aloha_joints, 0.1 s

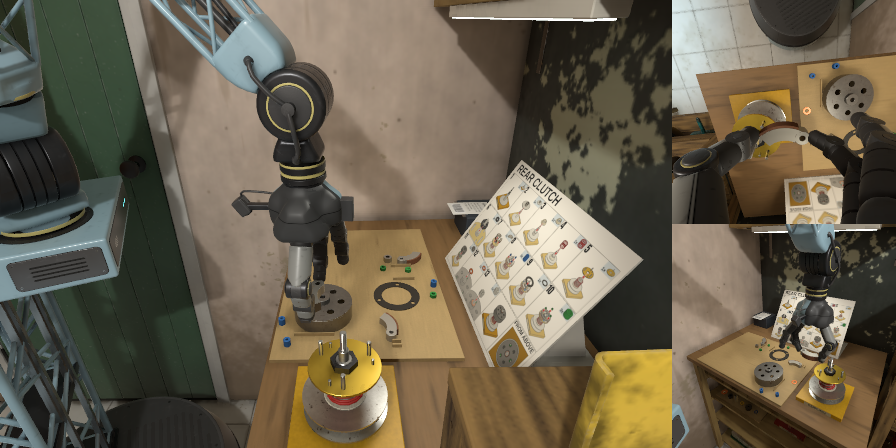R joints 63 21 26 120 -13 41 -87, 469 -350 205, 1 1 -100, 53 85 1, 65, tips 0 -46 176, 30 95 176, 0 43 178, -30 98 175. Torso joints 530. Camera 329 -831 570, 31 83 -46, 93 -37 -4
[1.103, 0.373, 0.458, 2.100, -0.233, 0.714, -1.513, 0.43, 0.000, -0.046, 0.176, 0.030, 0.095, 0.176, 0.000, 0.043, 0.178, -0.030, 0.098, 0.175, 0.530]

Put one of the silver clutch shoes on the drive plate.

[1.164, 0.413, 0.452, 2.059, -0.268, 0.712, -1.656, 0.33, 0.000, -0.032, 0.174, 0.030, 0.095, 0.176, 0.000, 0.022, 0.174, -0.030, 0.098, 0.175, 0.530]
